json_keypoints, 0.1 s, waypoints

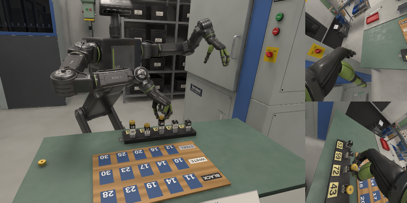R 467 -63 112, 0 0 -100, 80 60 0, 18, tips 14 30 124, 24 64 125, 6 63 125, -10 41 57, -21 41 52. L 501 329 336, 0 0 -100, -100 0 0, 96, tips 15 12 123, 21 -106 124, 4 -106 125, -13 -107 122, -28 -104 102. Base. Camera 994 -674 480, -65 68 -34, 71 70 3
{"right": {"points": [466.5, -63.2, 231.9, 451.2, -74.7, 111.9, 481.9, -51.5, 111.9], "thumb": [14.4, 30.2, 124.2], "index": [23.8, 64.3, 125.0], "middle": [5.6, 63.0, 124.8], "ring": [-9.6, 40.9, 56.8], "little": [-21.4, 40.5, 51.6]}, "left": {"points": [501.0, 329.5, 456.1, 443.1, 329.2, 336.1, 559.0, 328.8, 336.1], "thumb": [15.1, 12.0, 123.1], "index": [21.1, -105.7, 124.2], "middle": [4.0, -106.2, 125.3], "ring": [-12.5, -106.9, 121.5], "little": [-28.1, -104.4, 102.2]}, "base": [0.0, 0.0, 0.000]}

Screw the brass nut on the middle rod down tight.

{"right": {"points": [466.2, -61.6, 232.3, 455.1, -62.0, 112.2, 478.9, -61.5, 112.3], "thumb": [16.9, 38.1, 122.2], "index": [22.9, 61.0, 124.0], "middle": [5.6, 60.4, 123.7], "ring": [-9.7, 40.6, 57.4], "little": [-21.1, 40.6, 51.4]}, "left": {"points": [501.6, 329.5, 455.8, 443.5, 329.5, 335.8, 559.5, 329.5, 335.7]}, "base": [0.9, -0.4, 0.000]}
